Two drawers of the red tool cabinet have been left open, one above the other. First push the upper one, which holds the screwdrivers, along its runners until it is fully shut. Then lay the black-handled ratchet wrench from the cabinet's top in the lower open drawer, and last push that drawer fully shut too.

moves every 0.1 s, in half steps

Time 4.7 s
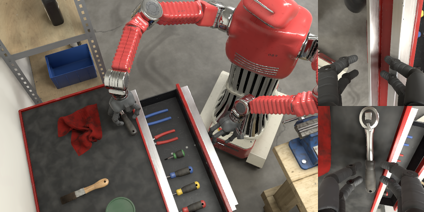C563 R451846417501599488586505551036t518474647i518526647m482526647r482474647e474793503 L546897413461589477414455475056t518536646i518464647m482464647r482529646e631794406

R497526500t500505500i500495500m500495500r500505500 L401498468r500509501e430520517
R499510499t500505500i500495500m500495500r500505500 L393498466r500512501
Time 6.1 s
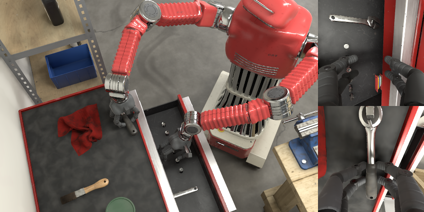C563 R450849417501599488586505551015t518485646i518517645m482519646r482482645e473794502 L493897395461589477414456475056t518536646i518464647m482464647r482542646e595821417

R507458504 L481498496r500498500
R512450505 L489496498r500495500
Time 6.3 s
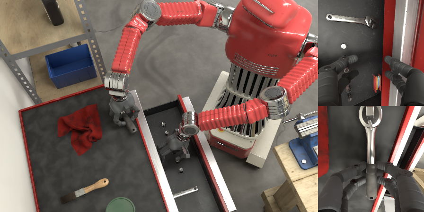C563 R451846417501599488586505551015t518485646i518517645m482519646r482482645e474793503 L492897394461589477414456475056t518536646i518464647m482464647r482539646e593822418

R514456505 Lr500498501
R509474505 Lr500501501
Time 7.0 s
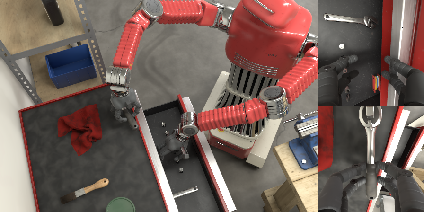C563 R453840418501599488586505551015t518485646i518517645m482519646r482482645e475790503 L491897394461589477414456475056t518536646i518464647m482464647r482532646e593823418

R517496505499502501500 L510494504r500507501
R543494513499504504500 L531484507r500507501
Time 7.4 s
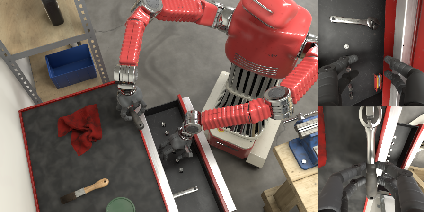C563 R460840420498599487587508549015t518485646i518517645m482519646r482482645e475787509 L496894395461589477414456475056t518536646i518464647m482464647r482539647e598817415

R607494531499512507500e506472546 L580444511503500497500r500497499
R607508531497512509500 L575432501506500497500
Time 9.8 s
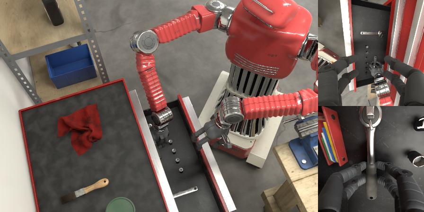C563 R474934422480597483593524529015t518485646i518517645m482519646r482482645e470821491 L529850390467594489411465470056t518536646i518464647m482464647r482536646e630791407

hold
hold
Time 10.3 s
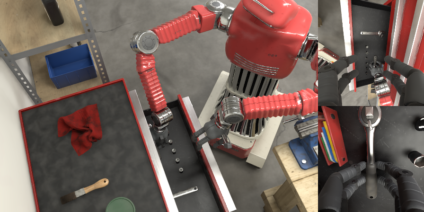C563 R474934422480597483593524529018t519483646i518518646m482520647r482480646e470821490 L529850390467594489411465470056t518536646i518464647m482464647r482536646e630791407

R501494501r500500499
Rt500500499
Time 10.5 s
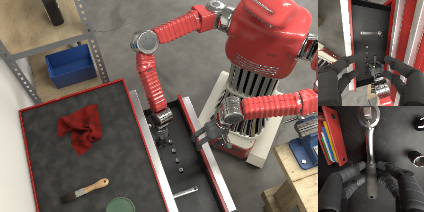C563 R474934422480597483593524529020t519482646i518519646m482521647r482480646e470821491 L529850390467594489411465470056t518536646i518464647m482464647r482536646e630792407

R501490501i500500499m500500499r500500499e495504509
R507472504t500496500i500504500m500503500r500496500e495492512
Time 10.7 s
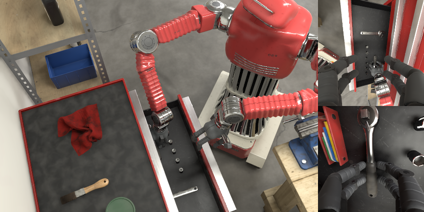C563 R475933422480597483593524529020t519482646i518518645m482521646r482480645e470821491 L529850390467594489411465470056t518536646i518464647m482464647r482536646e630791407

R516454506499500499500t500490500i500509501m500508500r500491501
R527434509500500497500m500506500
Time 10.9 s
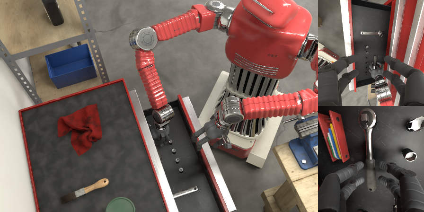C563 R476927422481597482593524529032t519475646i518524646m482526646r482475646e469819493 L529850390467594489411465470056t518536646i518464647m482464647r482536646e630792407

R537420513504500496500t500495500m500504500r500496500
R549410518505500494500i500503500r500499500
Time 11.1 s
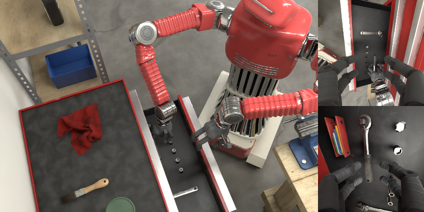C563 R481919424482597484593522529038t519473646i518527646m482527646r482473646e469814495 L529849390467594489411465470056t518536646i518464647m482464647r482536646e630792407

R557414523505500491500
R568426533507498490500
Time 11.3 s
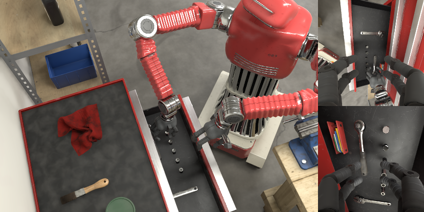C563 R487910426485598485594518529039t519473646i518528646m482528646r482473646e470808498 L529850390467594489411465470056t518536646i518464647m482464647r482536646e630792407

R577446544507498490500
R586468555505500491500e501478517
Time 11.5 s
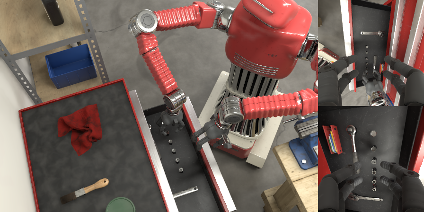C563 R495905432489599488594515531039t519473646i518528646m482528646r482473646e470804500 L529850390467594489411465470056t518536646i518464647m482464647r482536646e630792407

R589486560504500493500e499486513
R589496563504500493500e500490506
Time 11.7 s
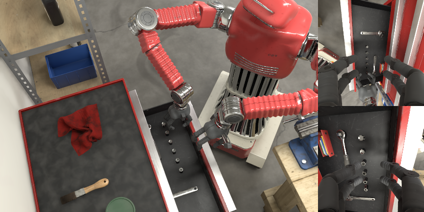C563 R505905438491599489594512531039t519473646i518528646m482528646r482473646e470802502 L529850390467594489411465470056t518536646i518464647m482464647r482536646e630792407

R590500565504500493500
R587500562503498491500
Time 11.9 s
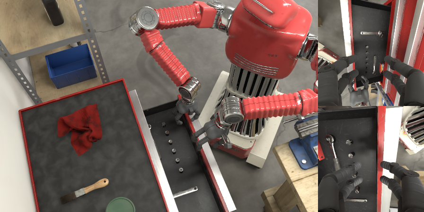C563 R514905445493599490595509531039t519473646i518528646m482528646r482473646e471801501 L529850390467594489411465470056t518536646i518464647m482464647r482536646e630792407

R589500563504498490500e500510492
R590500565504500490500e495526487
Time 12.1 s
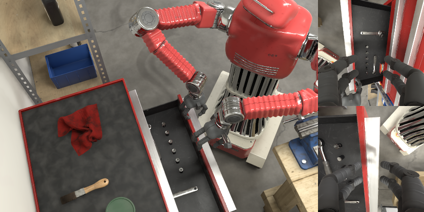C563 R523905452497600491595506532039t519473646i518528646m482528646r482473646e471802500 L529850390467594489411465470056t518536646i518464647m482464647r482536646e630792407

R587504565504500493500e499522477
R581518559503500494500
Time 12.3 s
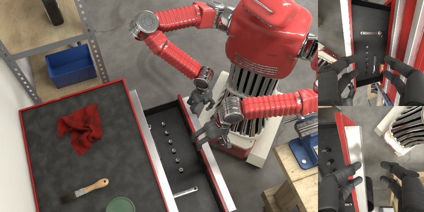C563 R532906458499600492595503532039t519473646i518528646m482528646r482473646e471804498 L529850390467594489411465470056t518536646i518464647m482464647r482536646e630791407

R568536550503498494500
R541558532
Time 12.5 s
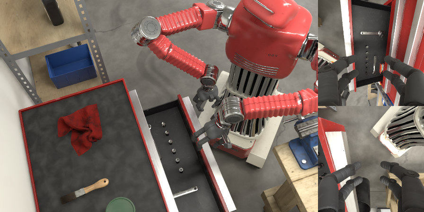C563 R539911463501600493595501532039t519473646i518528646m482528646r482473646e473806493 L529850390467594489411465470056t518536646i518464647m482464647r482536646e630792407

R513574515501500496500
R499574504
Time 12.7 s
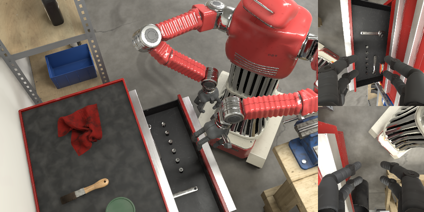C563 R539919464502600493595500532039t519473646i518528646m482528646r482473646e473812489 L529850390467594489411465470056t518536646i518464647m482464647r482536646e630791407

R494558500e493560490
R497532500e496540496
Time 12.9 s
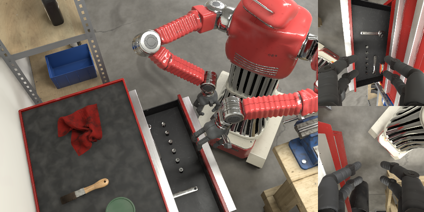C563 R539925464502600494595500532039t519473646i518528646m482528646r482473646e473818487 L529850390467594489411465470056t518536646i518464647m482464647r482536646e630792407

Re497514500
R500498500
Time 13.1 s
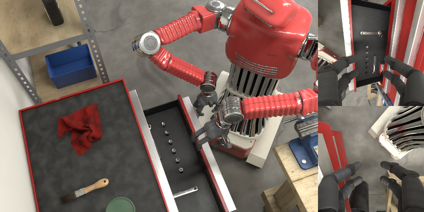C563 R539926464502600493595500532039t519473646i518528646m482528646r482473646e472820487 L529850390467594489411465470056t518536646i518464647m482464647r482536646e630791407

hold
hold
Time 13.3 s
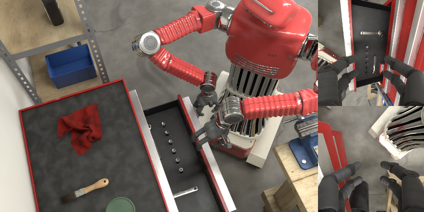C563 R539926464502600493595500532039t519473646i518528646m482528646r482473646e472820487 L529850390467594489411465470056t518536646i518464647m482464647r482536646e630792407

hold
R486496498
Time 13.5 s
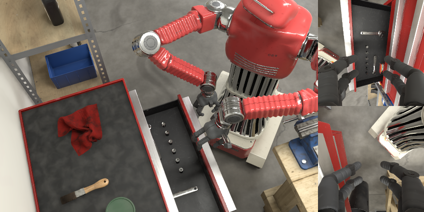C563 R538926464502600493595500532039t519473646i518528646m482528646r482473646e472820487 L529850390467594489411465470056t518536646i518464647m482464647r482536646e630792407

R467496494
R449494488497500506500
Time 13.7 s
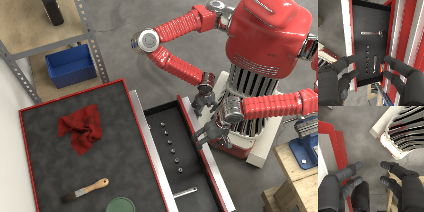C563 R535925463502600493595501532036t519475646i518528646m482528646r482473646e471819490 L529849390467594489411465470056t518536646i518464647m482464647r482536646e630791407

R431498480496500510500t500496500r500499500
R414498472496500513500t500496501
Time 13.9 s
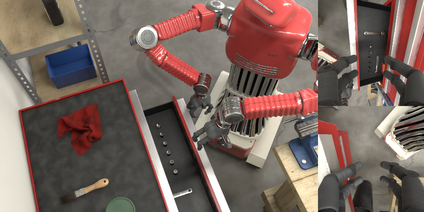C563 R528925461497600492595505532037t519475646i518528646m482528646r482474646e470818493 L529850390467594489411465470056t518536646i518464647m482464647r482536646e630792407

R401496468494502516500t500495501r500498501
R393496466494502519500t500495501r500497501
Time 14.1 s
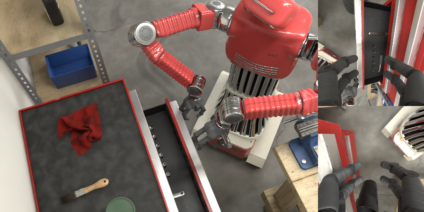C563 R517925457491599489594512531039t519473647i518528646m482528646r482475646e468816497 L529850390467594489411465470056t518536646i518464647m482464647r482536646e630792407

R393496466494502519500
R391496464494502519500r500495500
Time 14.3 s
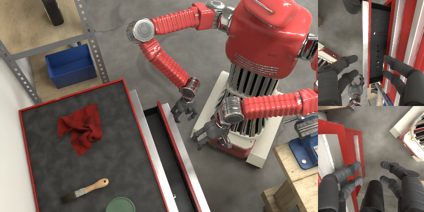C563 R507925453485598487593518530041t519471647i518528646m482528646r482475647e467815500 L529850390467594489411465470056t518536646i518464647m482464647r482536646e630792407

R393496466494502519500
R396496469494502519500t499498500r500494500
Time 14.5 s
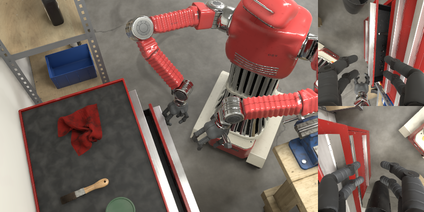C563 R496925450478597485592525530042t519470647i518528646m482528646r482476646e466814503 L529850390467594489411465470056t518536646i518464647m482464647r482536646e630792407

R405494470495502517500t499500500r500493501
R424494476495502514500t500502500r500492501
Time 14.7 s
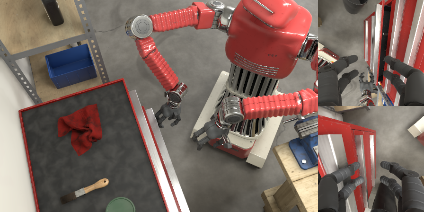C563 R486925447473595484591531529042t518470647i518528646m482528646r482475646e465814504 L529850390467594489411465470056t518536646i518464647m482464647r482536646e630792407

R444494481496500510500r500491501
R461496489r500492501
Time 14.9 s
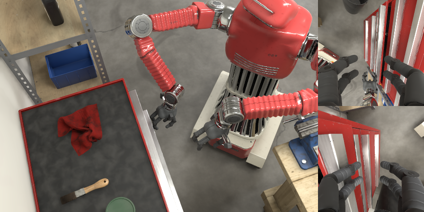C563 R481925445470594483590534529040t518472647i518528646m482528646r482474646e465814505 L529850390467594489411465470056t518536646i518464647m482464647r482536646e630792407

R470496491r500492501
R474496492
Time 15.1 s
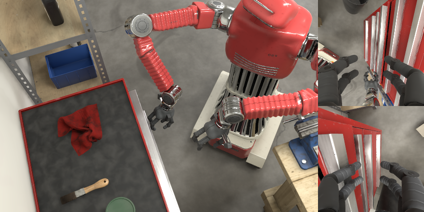C563 R479925444470594483590534529040t518472647i518528646m482528646r482474646e464814506 L529849390467594489411465470056t518536646i518464647m482464647r482536646e630792407

R474496492r500491501
R473496491
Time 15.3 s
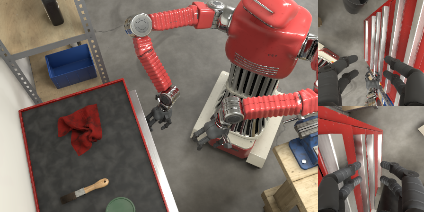C563 R476924443470594482590534529040t518472647i518528646m482528646r482469647e464814506 L529850390467594489411465470056t518536646i518464647m482464647r482536646e630792407

R479496494
R489496498r500502500
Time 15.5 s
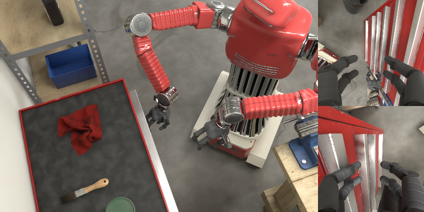C563 R474924442470594482590534529040t518472647i518528646m482528646r482472647e464814507 L529849390467594489411465470056t518536646i518464647m482464647r482536646e630791407

hold
R494500500
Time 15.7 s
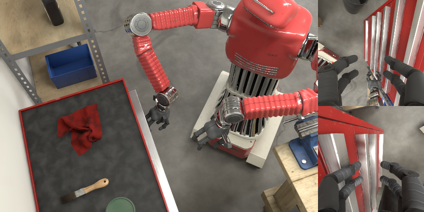C563 R474924442470594482589534529040t518472647i518528646m482528646r482475647e464814507 L529850390467594489411465470056t518536646i518464647m482464647r482536646e630792407

Rr500496500
R501498501t500499500i500501500m500502500r500493500
R522494509t500495500i500505500m500505500r500488500
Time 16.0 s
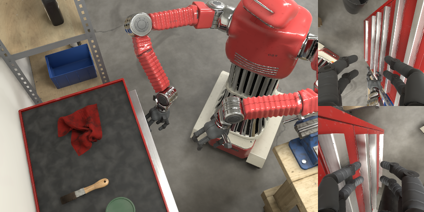C563 R474924442470594482589534529040t518472647i518528646m482528646r482475646e464814507 L529850390467594489411465470056t518536646i518464647m482464647r482536646e630792407

R547488517t500492500i500508500m500508500r500483500
R576474524t500490500i500510500m500510500r500486500
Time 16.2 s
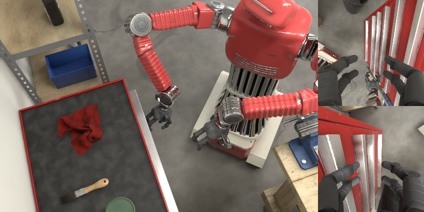C563 R478923444470594482590534528049t518467647i518532646m482532646r482465647e464813507 L529850390467594489411465470056t518536646i518464647m482464647r482536646e630792407

R587462529t500489500i500511500m500511500r500491500
R590454532t500489500i500512500m500512500r500493500
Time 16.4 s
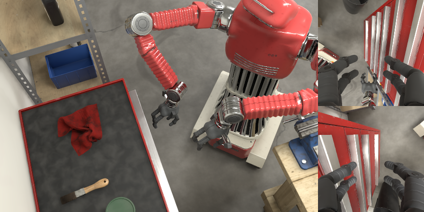C563 R487920447470594482590534528062t518460647i518538646m482539646r482458647e465811506 L529850390467594489411465470056t518536646i518464647m482464647r482536646e630791407

R587450529t500489500i500512500m500512500r500492500
R572454523t500489500i500512500m500512500r500490500
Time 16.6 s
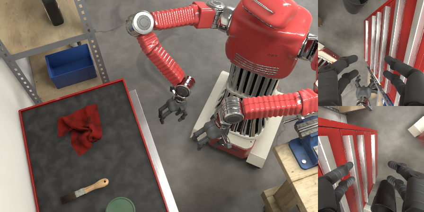C563 R496915450470594482590534528077t518453647i518546647m482546647r482454647e467808504 L529850390467594489411465470056t518536646i518464647m482464647r482536646e630792407

R552466518t500489500i500511500m500511500r500489500
R527482512i500508500m500508500r500492500
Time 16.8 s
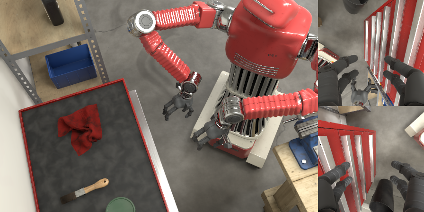C563 R502911452470594482590534528091t518446647i518553647m482553647r482447647e468806502 L529850390467594489411465470056t518536646i518464647m482464647r482536646e630792407

Ri500505500m500505500r500495500
hold
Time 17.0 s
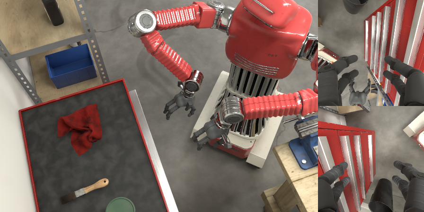C563 R503911452470594482590534528098t518443647i518557647m482557647r482443647e469805502 L529850390467594489411465470056t518536646i518464647m482464647r482536646e630792407

hold
hold
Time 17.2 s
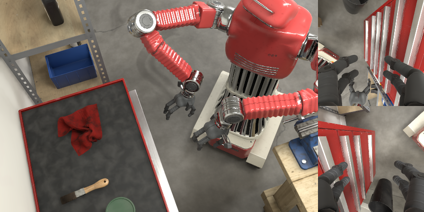C563 R503911452470594482590534528099t518442647i518558647m482558647r482442647e469805502 L529850390467594489411465470056t518536646i518464647m482464647r482536646e630792407

hold
hold
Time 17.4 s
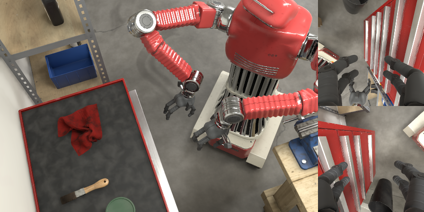C563 R503911452470594482590534528099t518442647i518558647m482558647r482442647e469805502 L529850390467594489411465470056t518536646i518464647m482464647r482536646e630792407

hold
hold
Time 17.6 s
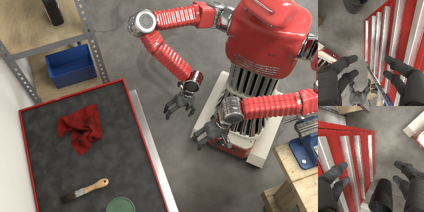C563 R503911452470594482590534528099t518442647i518558647m482558647r482442647e469805502 L529850390467594489411465470056t518536646i518464647m482464647r482536646e630792407

hold
hold
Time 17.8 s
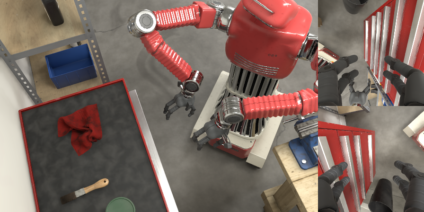C563 R503911452470594482590534528099t518442647i518558647m482558647r482442647e469805502 L529850390467594489411465470056t518536646i518464647m482464647r482536646e630792407

done
